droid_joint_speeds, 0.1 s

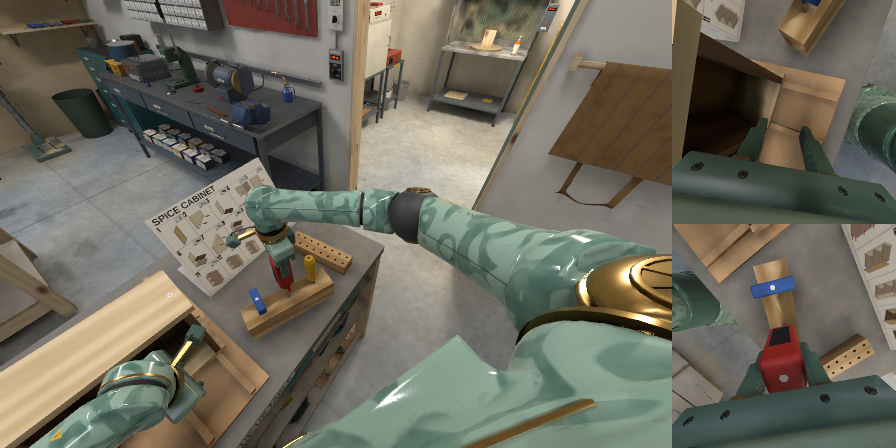R joints 62 19 -76 72 95 -102 -11, 496 -115 1081, 0 0 -100, 100 6 0, 42. L joints 34 38 -73 118 52 -101 38, 362 143 1045, 39 -1 -92, -85 -40 -35, 45. Torso joints 587. Base. Head -30 45. Camera 86 -41 1628, 61 -35 -71, -50 -87 0

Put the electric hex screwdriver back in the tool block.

[-0.13, -0.08, -0.01, -0.21, -0.19, 0.21, -0.19, 0.99, 0.02, -0.05, -0.30, -0.01, -0.47, -0.26, -0.27, 0.59, 0.000, 0.000, 0.000, 0.00, 0.00, 0.00]
